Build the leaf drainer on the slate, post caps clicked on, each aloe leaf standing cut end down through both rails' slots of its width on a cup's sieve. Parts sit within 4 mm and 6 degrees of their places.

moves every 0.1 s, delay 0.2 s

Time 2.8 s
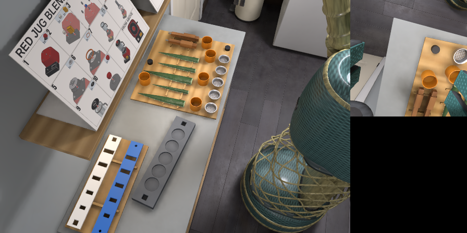C558 R586770589500600501465500406112e627659488

hold
R500502500
R500507500e500507500
R500513500e500515499
R500519499e500520499
R500523499e500520501
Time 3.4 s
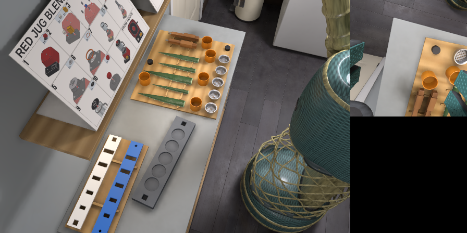C558 R586772589500600500465500406112e626660488

R500525500e499520502
R500523500e499520502
R500519500e500519500
R500517499e501519499
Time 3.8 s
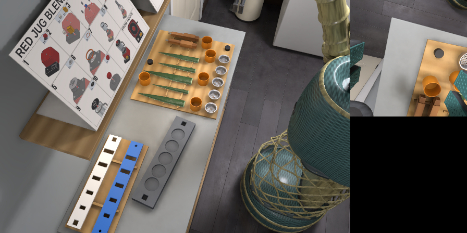C558 R586783589500600501465500406112e626669489

R500518499e500520499
R500520500e500520500
R500519500e500520500
R500519500e500520500
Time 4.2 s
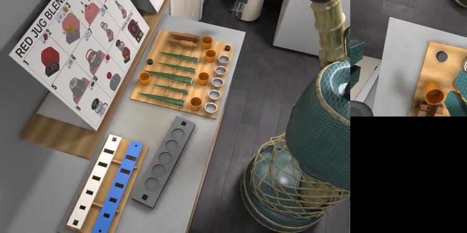C558 R586792589500600501465500406112e626680489

R500520499e500520500
R500520499e500520500
R500518500e501520499
R500514500e502520498
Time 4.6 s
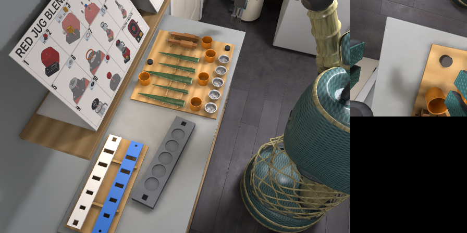C558 R586800588500600500465500406112e626686489

R500508500e501513498
hold
hold
hold
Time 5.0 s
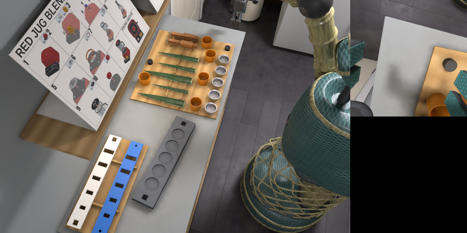C558 R586805589500600501465500406112e627694488

hold
hold
B500500501
B500500506
B500500514
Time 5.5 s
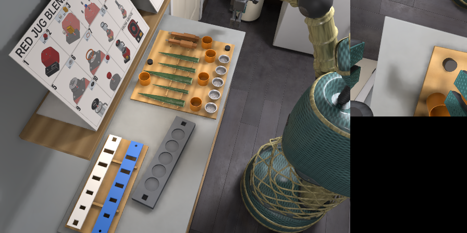C558 R586805589500600500465500406112e626694488

B500500523
R499499498 B500500530
B500500537
R499500499 B500500544
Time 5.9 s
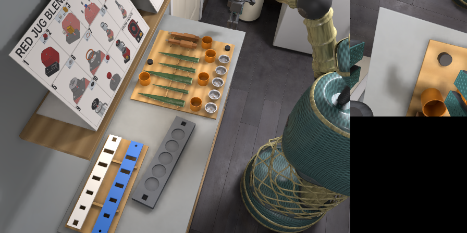C558 R578805583500600500470500405112e623694484

B500500551
B500500557
B500500562
B500500567
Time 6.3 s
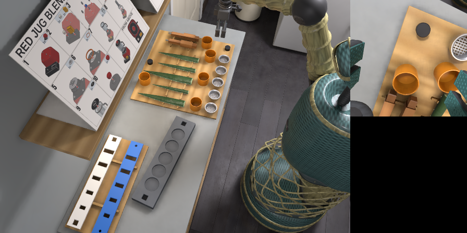C558 R557805566500600500484500401112e616694474

R500500499 B500500571
B500500575
B500500578
R500499499 B500500579
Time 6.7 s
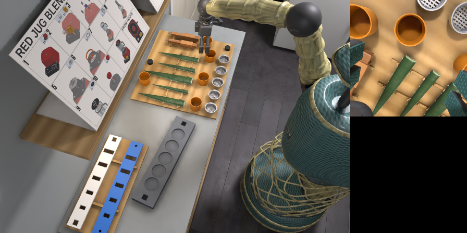C558 R532805537500600500505500400112e608694458

B500500581
B500500581
B500500582
B500500580
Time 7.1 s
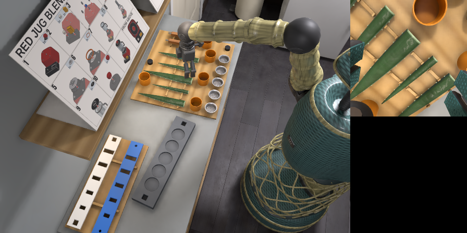C558 R511805496500600500529500404112e605694439

B500500578
B500500575
B500500573
B500500569
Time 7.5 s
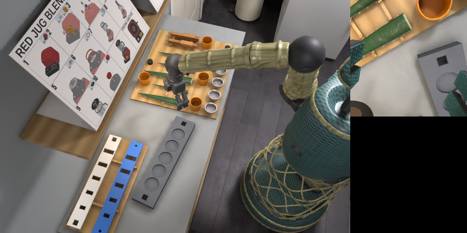C558 R501805452500600500552500414112e606694419

B500500564
B500500558
R500500501 B500500552
B500500546
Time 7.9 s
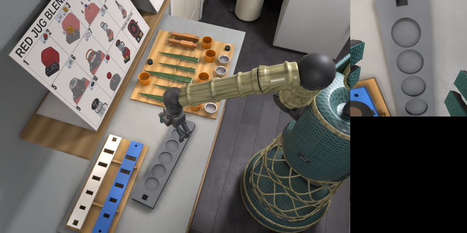C558 R501805414500600500568501427112e610694404

B500500540
R500500501 B500500533
B500500525
B500500517
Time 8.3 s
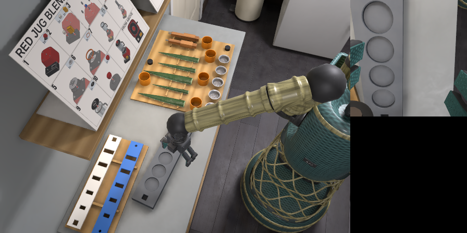C558 R505805389499600500578501437112e614694395

R500500502 B500500509
B502500503
B508500500
R500500499 B517500499
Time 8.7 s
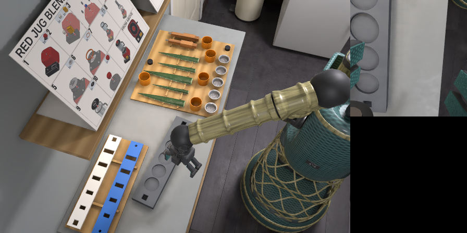C558 R507805382499600500580501440112e615694393

B526500500
B535500500
B544500500
B550500500
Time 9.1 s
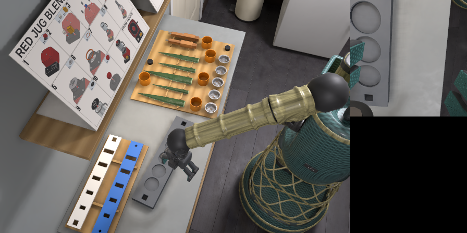C558 R502805375499600500580500440112e608694384

B556500500
B561500500
B565500500
B567500500
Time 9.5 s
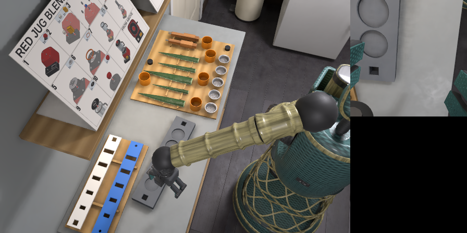C558 R488805356499600500580500440112e594694365

B568500500
B568500500
B565500500
B561500500
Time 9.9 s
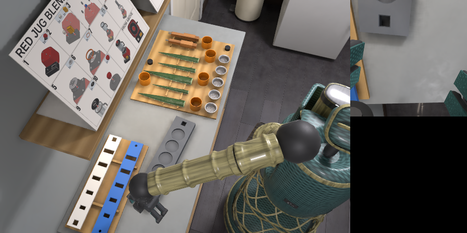C558 R470805332499600500580500440112e576694341

B556500500
B550500501
B544500501
B536500500
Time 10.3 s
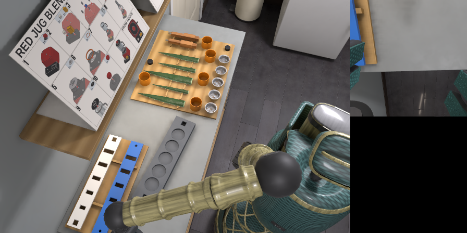C558 R454805311500600500580500440112e561694321

B527500500
B517500500
B508500500
B502500497
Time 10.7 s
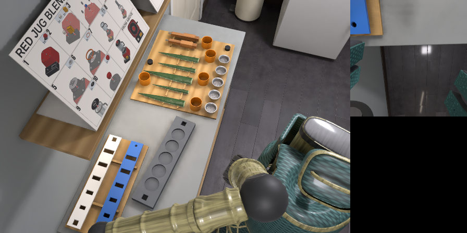C558 R446805299500600500580500441112e553694311

B500500492
B499500485
B499500478
R500499501 B500500472
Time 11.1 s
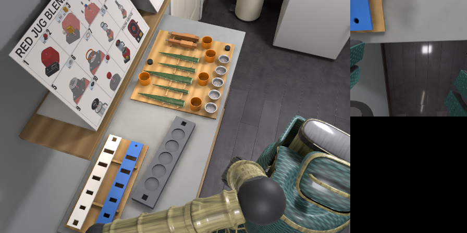C558 R444805301499600500579500439112e552694312

B500500466
R500500501 B500500460
B500500453
B500500448
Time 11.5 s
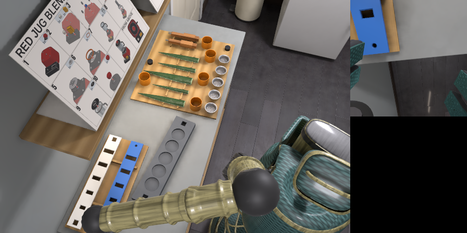C558 R441805318500600500573500432112e548694319

B500500443
R500500500 B500500439
B500500434
B500500430
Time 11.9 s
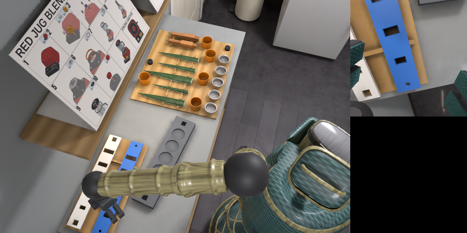C558 R438805344500600500563500422112e545694329

B500500426
R501499501 B500500424
B500500422
B500500420
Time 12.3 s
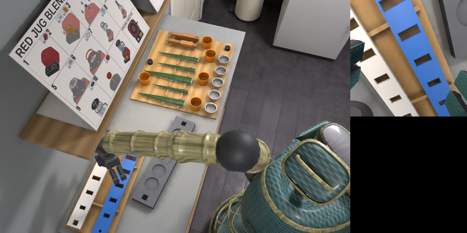C558 R442805389500600500542500409112e542694351

B500500418
B500500418
B500500417
B500500417
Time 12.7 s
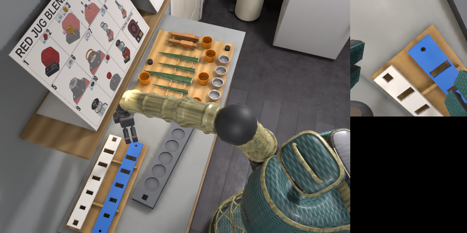C558 R457805433500600500519500402112e545694370

B500500418
B500500420
B500500421
B500500423
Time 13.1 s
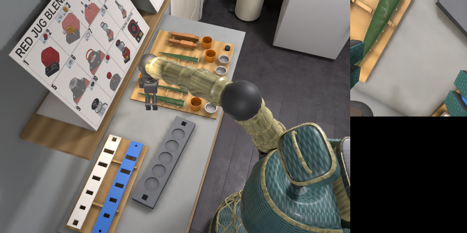C558 R483805472500600500493500400112e552694389

B500500427
B500500431
R499500499 B500500435
B500500439
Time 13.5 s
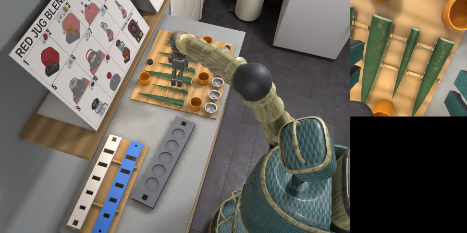C558 R515805500500600500470500405112e563694404

B500500444
B500500448
B500500454
B500500460
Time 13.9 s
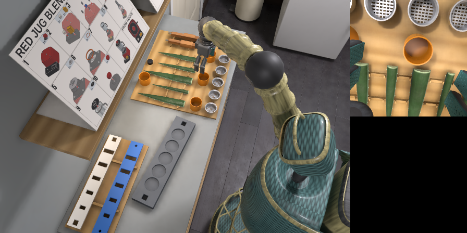C558 R544805517500600500453500412112e573694413

R499499499 B500500466
R499499499 B500500472
B500500479
R499500499 B500500485
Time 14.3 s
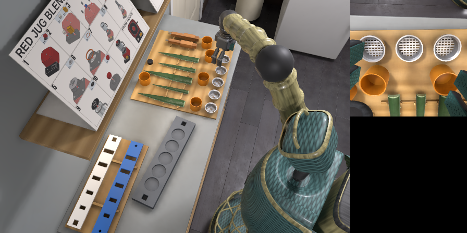C558 R565805525500600500443500418112e580694418

R498500499 B500500492
hold
hold
R495510497500501500481
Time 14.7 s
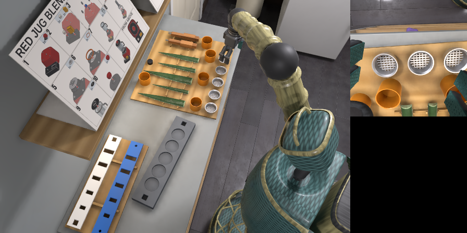C558 R571805527500600500440500420112e582694419

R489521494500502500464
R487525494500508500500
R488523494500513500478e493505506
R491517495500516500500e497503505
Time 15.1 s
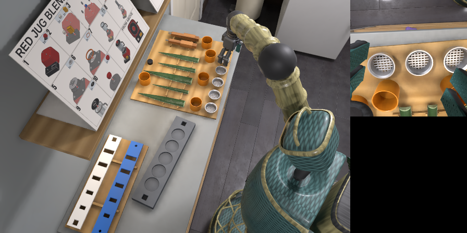C558 R568811525500600500438500422081e578696420

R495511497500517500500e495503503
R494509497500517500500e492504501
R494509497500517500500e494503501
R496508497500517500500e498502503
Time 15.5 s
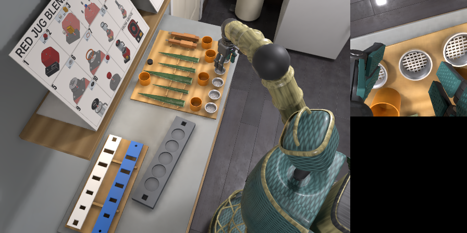C558 R564818524500600500420500440072e575698421

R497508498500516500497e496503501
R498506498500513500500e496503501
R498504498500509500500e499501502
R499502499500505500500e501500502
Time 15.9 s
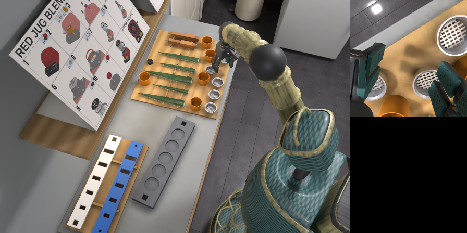C558 R562822523500600500408500461069e574699422

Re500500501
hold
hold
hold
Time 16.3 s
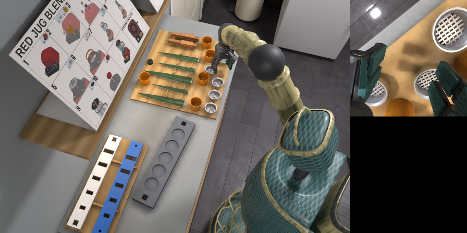C558 R562823522500600500405500468069e574699422

hold
R493491501e507496501
R485482501500501500500e512493500
R480480502500506500500e502498496
R479484502500511500500e497502496
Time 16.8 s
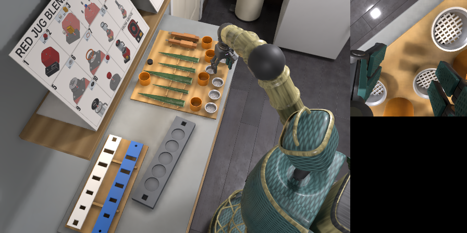C558 R559820523500600500405500468069e576697422

R481492502500514500500e499501500
R486498502500515500500e495503501
R491502501500512500500e494503502
R493505500500508500500e498502503
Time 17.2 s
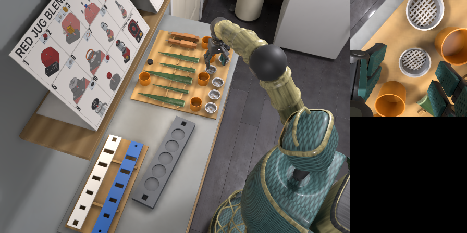C558 R552815524500600500402500482069e575698421

hold
R499501500
R500499500
R500500500500501500500
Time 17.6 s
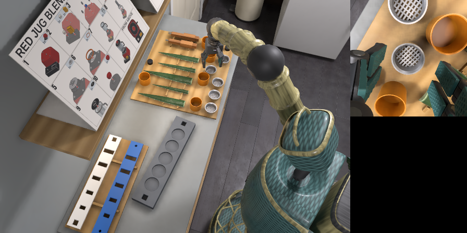C558 R549816524500600500400500495069e574699422

hold
hold
R500507500
R500515501
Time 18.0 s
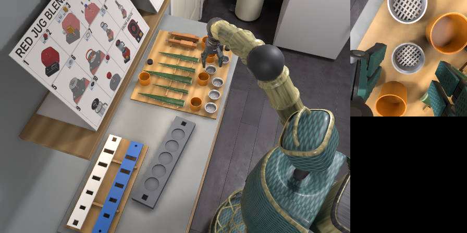C558 R549816524500600500400500496069e573699422

R500521501
R500522500
R500519499
R500515500
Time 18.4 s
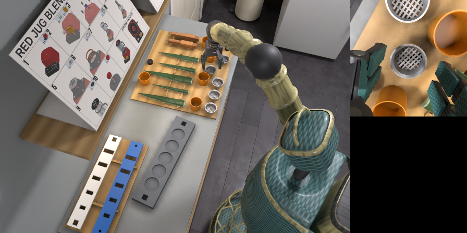C558 R549823525500600500400500496069e572701426

R500508500
hold
hold
R500500500500500500484
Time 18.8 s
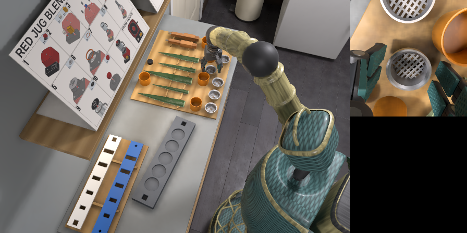C558 R549829525500600500400500496069e571702428

R500500500
hold
R500499499500500500495
hold
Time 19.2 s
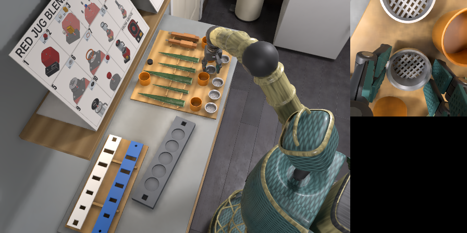C558 R549829525500600500400500496056e571702429

hold
R500487500
R500474502500499500500
R500467512500495500500
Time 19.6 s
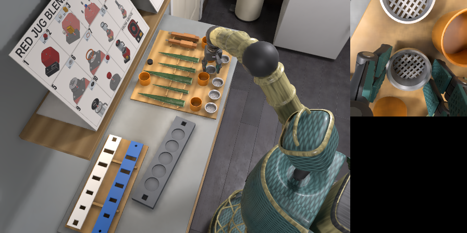C558 R549828524500600499400500496056e571701428

R500471525500491500500e510496512
R500483539500488500500e509501529
R501495545500486500500e509505541
R500501539500488500500
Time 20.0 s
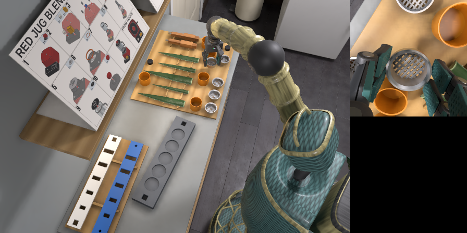C558 R549815532500600500401500486056e576700433

R500501528500491501500
R500499514501495501500
hold
hold
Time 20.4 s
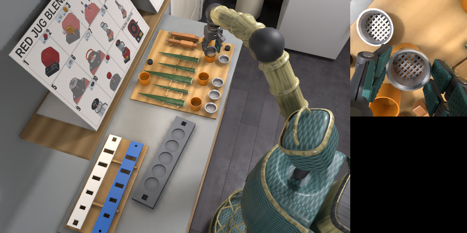C558 R549815548500600499405500470056e579702446

hold
hold
hold
R500506499
R500513499
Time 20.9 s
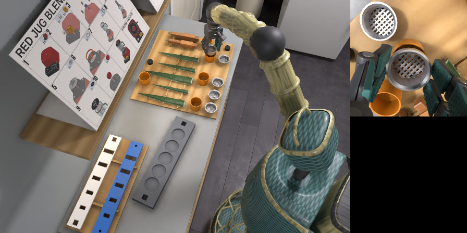C558 R549815548500600500405500470056e579702445

R500516500
R500513500
R500507499
R500502499
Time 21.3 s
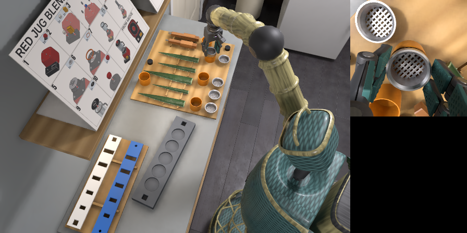C558 R549821548500600500405500470056e578703448

hold
hold
R500501500500500500510
R500500500500500500509
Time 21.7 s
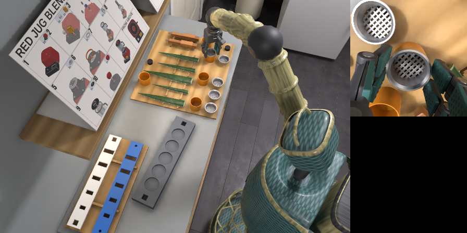C558 R549822548500600500405500470056e578703448

hold
hold
R500504499
R500512499
